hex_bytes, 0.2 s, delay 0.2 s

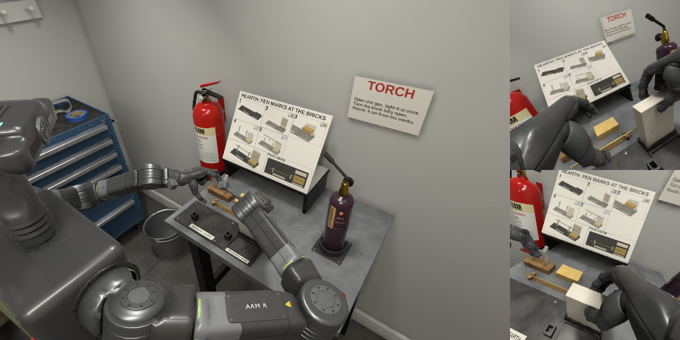R -32 718 706, -27 92 29, 59 -8 80, 24, tips 15 26 124, 23 65 125, 6 65 125, -10 43 56, -22 42 51. L -169 693 788, 50 86 3, -62 38 -69, 70, tips 15 -5 125, 23 -89 126, 6 -90 125, -10 -40 66, -21 -39 60. Base. Camera 867, -1 61 79, 100 2 0

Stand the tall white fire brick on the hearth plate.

7BA81688782080980CE6E800800800800800800800800800800800800800800800800800800800800800466800800800800800800800800800800800800800800800800800800
